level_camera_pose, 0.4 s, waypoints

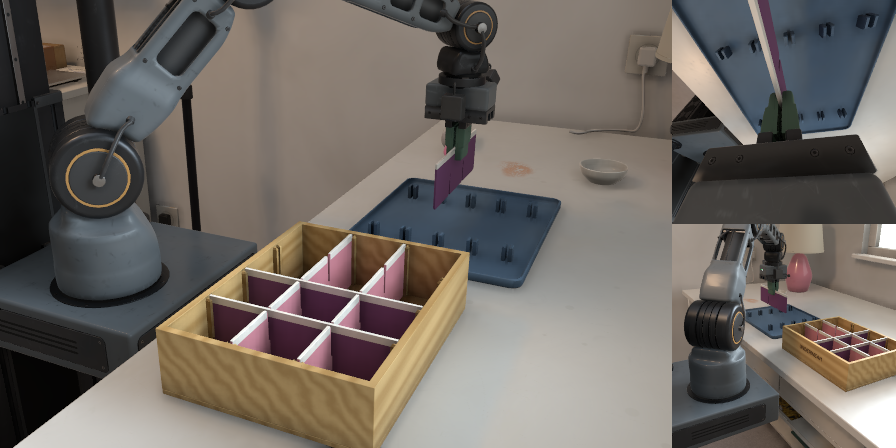R 188 327 1077, 0 100 -1, 90 0 -43, 2. Base. Camera 440, 0 39 92, 100 0 0
R547582519500600499590500457002 B500500500

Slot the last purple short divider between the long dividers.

R544567513500600499583499444000
